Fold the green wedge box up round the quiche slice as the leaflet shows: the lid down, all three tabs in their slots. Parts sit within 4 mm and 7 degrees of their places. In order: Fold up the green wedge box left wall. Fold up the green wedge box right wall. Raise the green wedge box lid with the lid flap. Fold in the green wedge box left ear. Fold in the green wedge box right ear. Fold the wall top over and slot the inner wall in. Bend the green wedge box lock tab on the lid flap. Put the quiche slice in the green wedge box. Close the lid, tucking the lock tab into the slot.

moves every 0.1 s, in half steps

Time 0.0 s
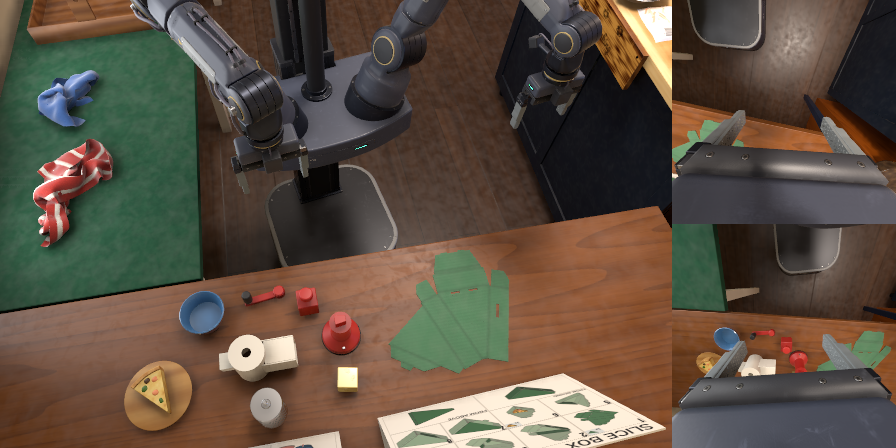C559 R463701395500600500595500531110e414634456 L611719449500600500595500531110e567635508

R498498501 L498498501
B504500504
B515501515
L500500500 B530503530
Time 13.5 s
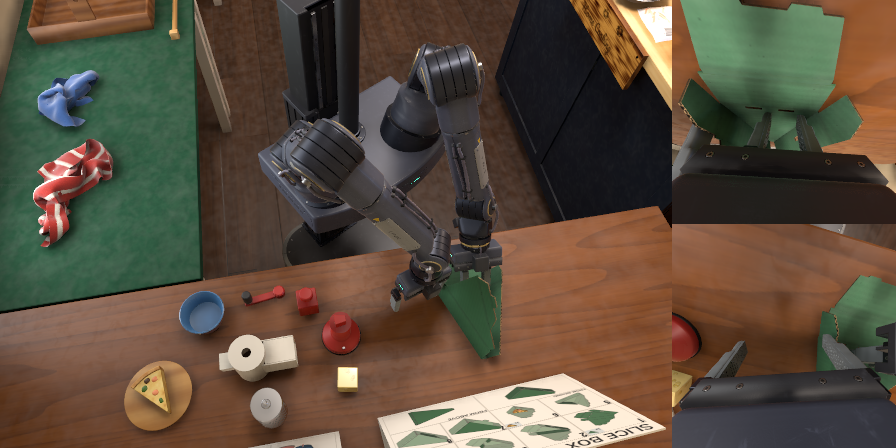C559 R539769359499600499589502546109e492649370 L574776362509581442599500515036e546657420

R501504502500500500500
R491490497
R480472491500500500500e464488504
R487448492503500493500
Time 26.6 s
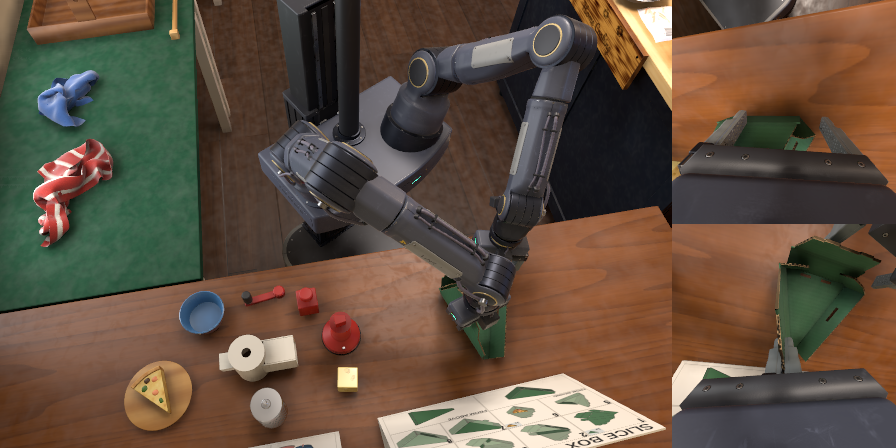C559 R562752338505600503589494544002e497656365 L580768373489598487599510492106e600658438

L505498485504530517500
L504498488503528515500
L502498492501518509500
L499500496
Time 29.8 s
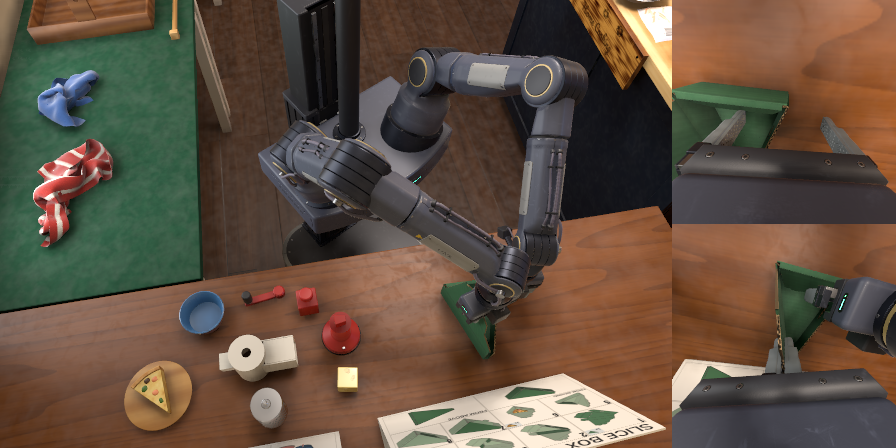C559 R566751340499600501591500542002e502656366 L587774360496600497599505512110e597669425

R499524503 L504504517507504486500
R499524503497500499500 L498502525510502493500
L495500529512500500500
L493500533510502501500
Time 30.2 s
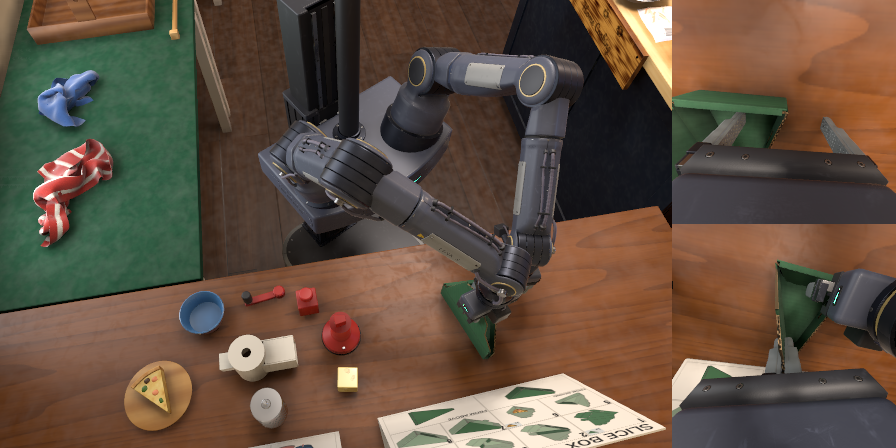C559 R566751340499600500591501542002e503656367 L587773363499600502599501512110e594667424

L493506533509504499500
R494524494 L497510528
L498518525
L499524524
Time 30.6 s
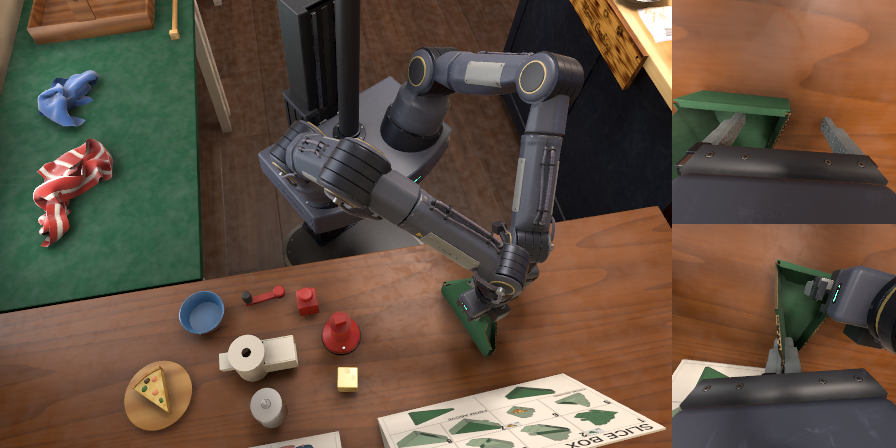C559 R567751341500600501590499543002e502656367 L586773364499600501599501514110e594666425

L499528524509508499500
L499526524
L499518520
hold
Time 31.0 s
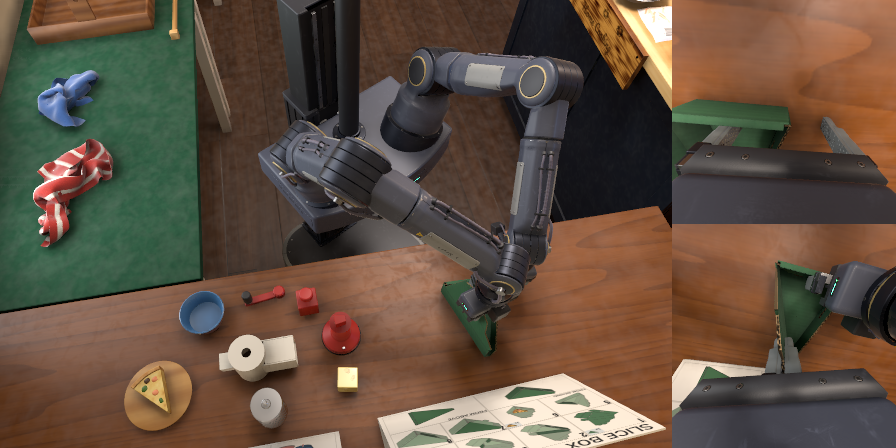C559 R567751341500600500590500543002e502656367 L586777366499600504599501513110e595668424

R497522495498502501500
hold
hold
L501500504499502498500
L503490501493500497500
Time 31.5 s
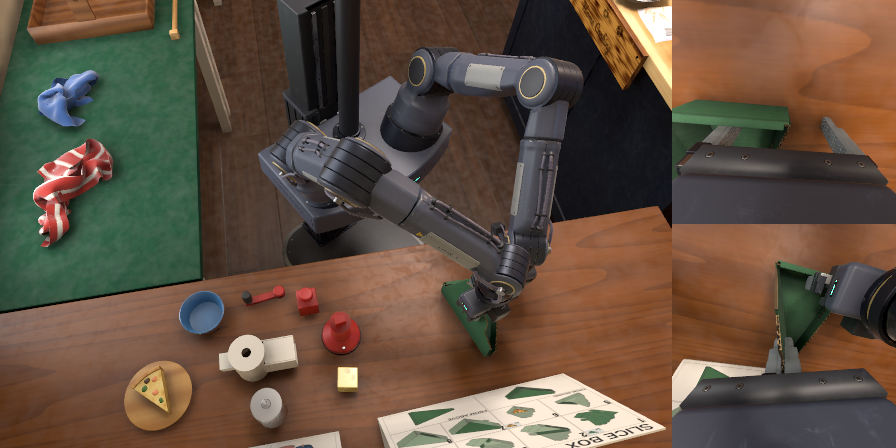C559 R567751341500600500590500543002e502656367 L586777366499600504599501513110e595668424

L508468497489502498500
L509446496489502498490
L504436499490502499500
L488440503494502499460
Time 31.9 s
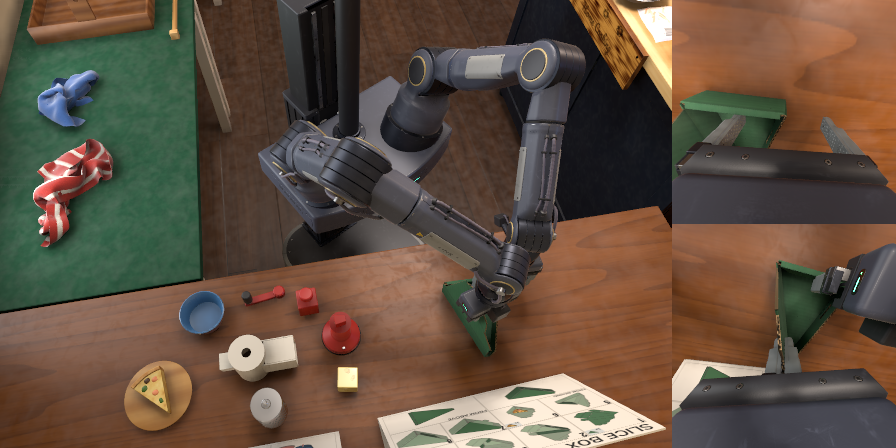C559 R566751341500600500590500543002e503656367 L587768365500600496599500513110e594661429

L453462512500502500460
L424488519506500501461
L441508512507500500500
L478518503507500500500
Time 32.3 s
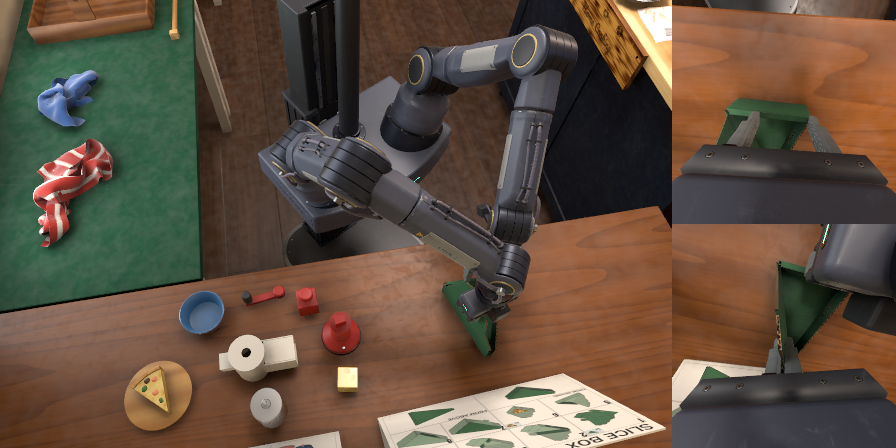C559 R566751340500600500590500543002e503656367 L576763368500600498599500513070e589657430

R498512497 L498526501
R495504496498500501521 L500524500
R495502496 L500522500
hold
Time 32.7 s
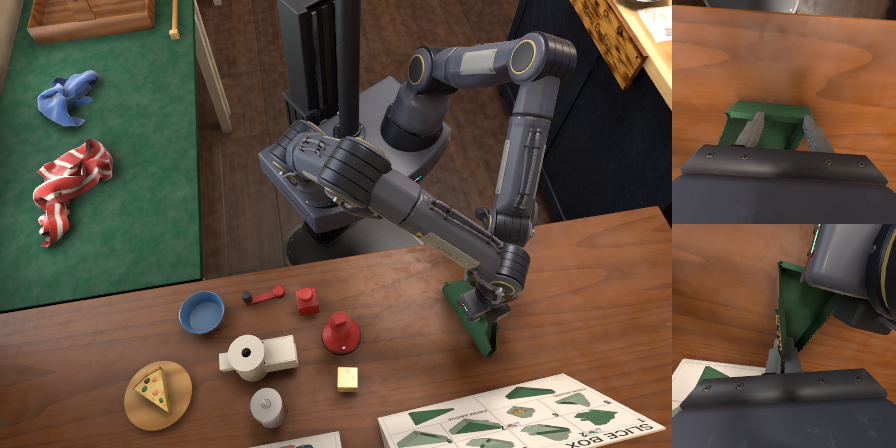C559 R566751340500600500590500543006e502656367 L576765368500600500599500513056e589658428

hold
R500498500
hold
R500494500 L499520503
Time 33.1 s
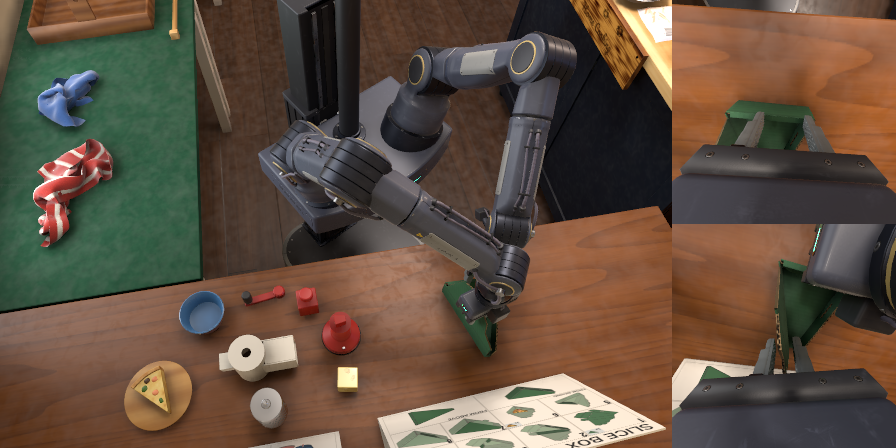C559 R566751340500600500590500543023e502656367 L576765368500600500599500513056e589659428

R501470502498500501500
R502446506499498503500
R503432508
R503436505498498501500
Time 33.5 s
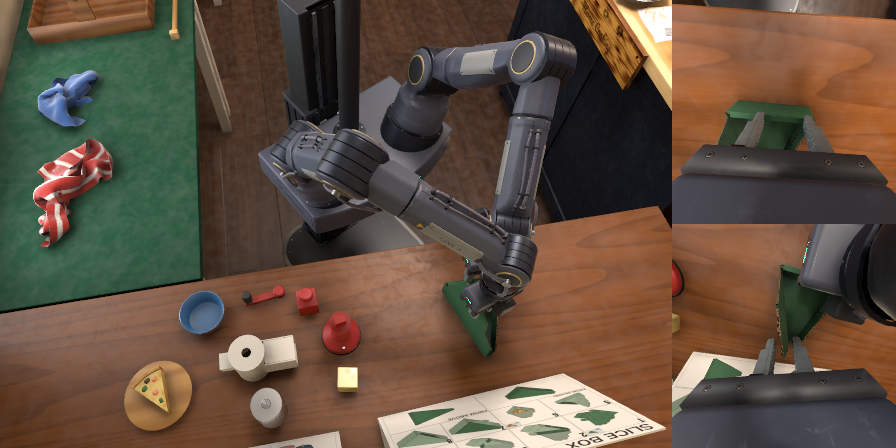C559 R567742341498600499590502543023e501653369 L576765368500600500599500513056e589658428

R502458503498498501500
hold
hold
hold
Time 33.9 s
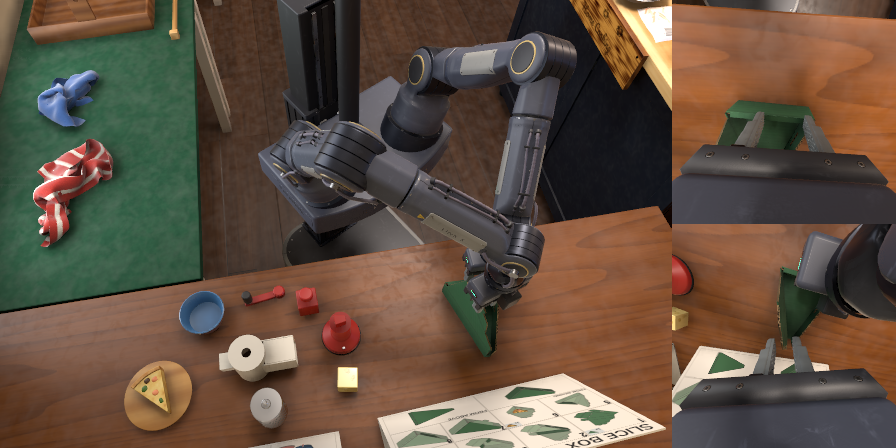C559 R567737341498600499590503544023e501652371 L576765368500600500599500513056e589658428

hold
hold
R498502501
hold
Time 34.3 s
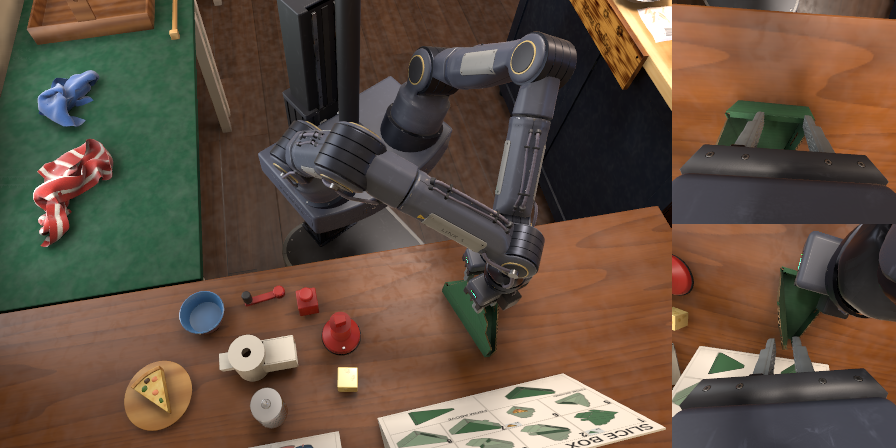C559 R567737341498600499590503544023e501652371 L576765368500600500599500513056e589658428

hold
hold
R496498498502502496476 L502518503484502498500
R493498497505502492500 L507516503472504497500
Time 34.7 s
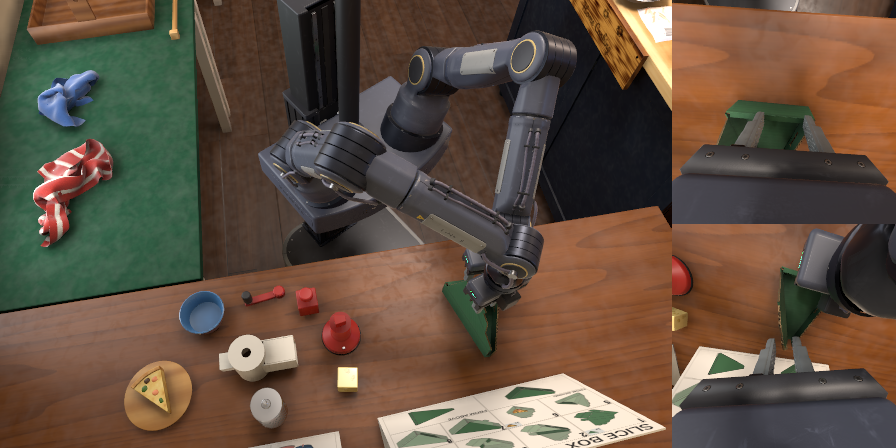C559 R567737341499600499590501544023e500652371 L576765368501600496599500513056e589657429

R494498499503502493500 L507516503479502497500
hold
R502500499
R500500500500498500500
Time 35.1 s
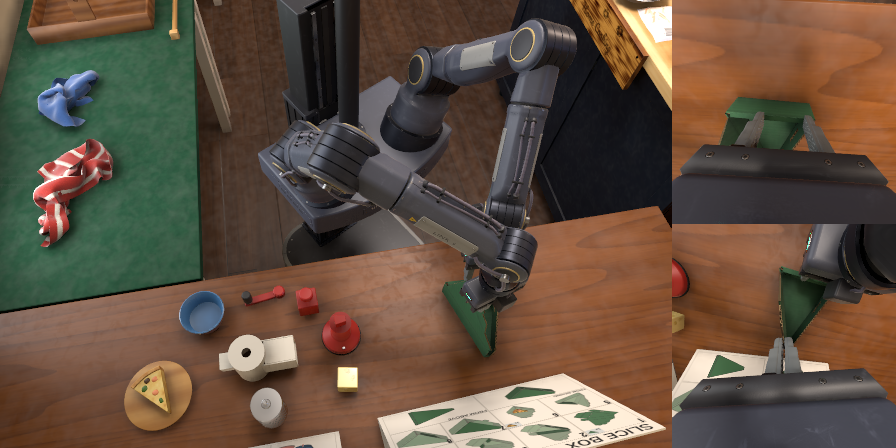C559 R566737341502600501590498543002e498651370 L576765368501599486599500512056e589654432

R493500497498492501500
R487502494498484504500
R480502491494474506500
R476504489491468508500
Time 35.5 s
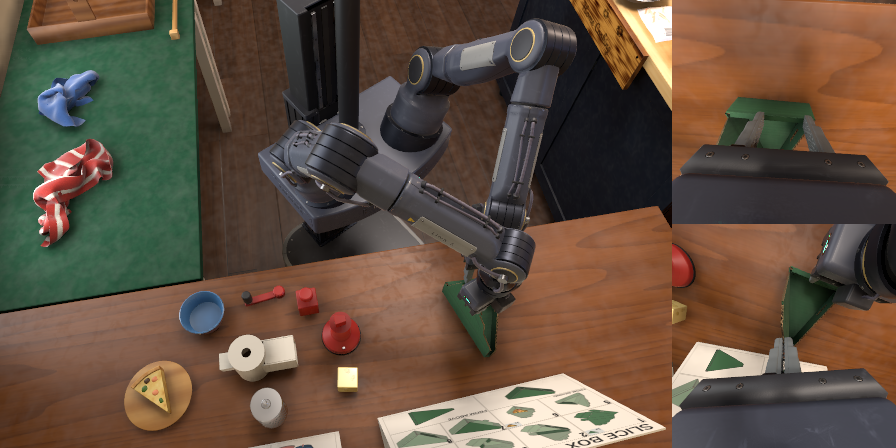C559 R563737339499600499585501553002e497651370 L576765368501599486599500512056e589655432

R473506489488466508500
R473508489486466507500
R473510489483466506500e482492502
R475512490482468505500
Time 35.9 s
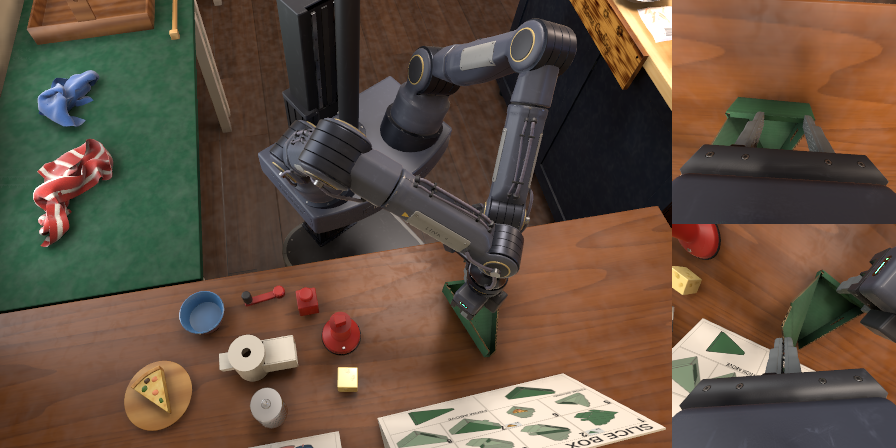C559 R558739337496599489569511571002e494649371 L576765368501599486599500512056e589655432

R477514491480468506500
R478514493478468507500
R481514493477470505500
R481516493477472505500
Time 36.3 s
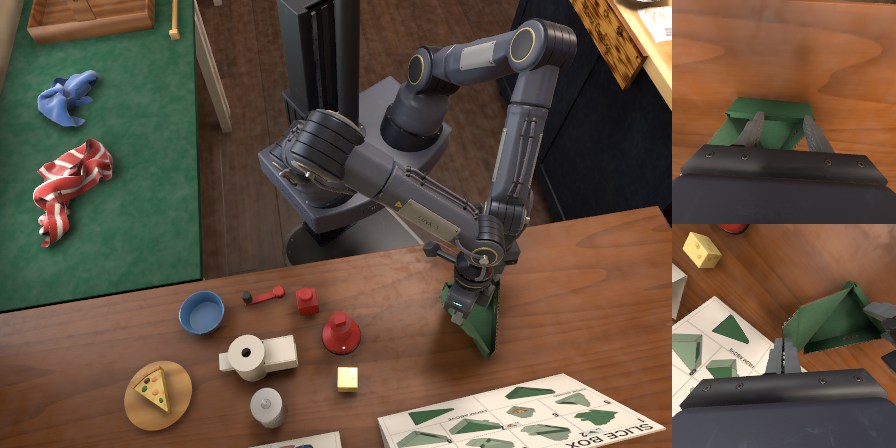C559 R553742335496596472551526582002e492646373 L576765368501599486599500512056e589655432

R482516495477474505500
R483514497476476506500 L505516504500502500500
R487514499474478507500
R488514500473478510500
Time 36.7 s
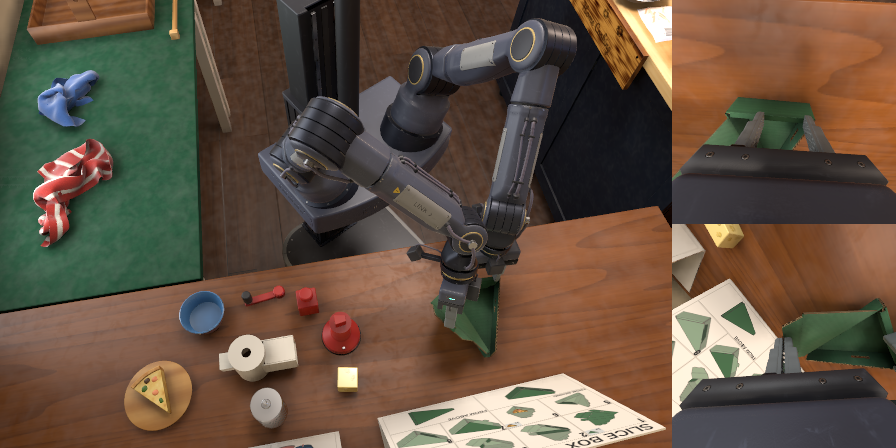C559 R550745334499589454534544583002e492644377 L576765368501599486599500512056e589654432

R490512499472480511500
R494508502476484511500
R499502503493496507500
R505496504510508501500
